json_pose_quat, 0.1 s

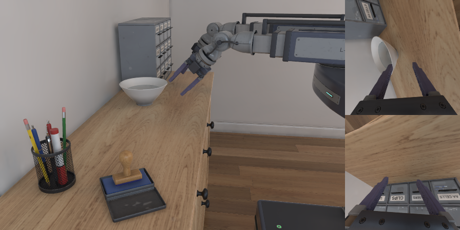R 651 -400 68, 53 -21 -82, 36 93 0, 80. L 644 -17 92, 66 -21 -72, -68 22 -69, 56. Camera 485 1051 398, 16 -92 -36, -99 -16 -1
{"right": {"position": [0.651, -0.400, 0.068], "rotation": [0.295, 0.175, 0.938, -0.055], "gripper": 0.080}, "left": {"position": [0.644, -0.017, 0.092], "rotation": [0.223, -0.547, 0.748, -0.301], "gripper": 0.056}}

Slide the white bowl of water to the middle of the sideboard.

{"left": {"position": [0.662, -0.022, 0.090], "rotation": [0.218, -0.549, 0.750, -0.297]}}
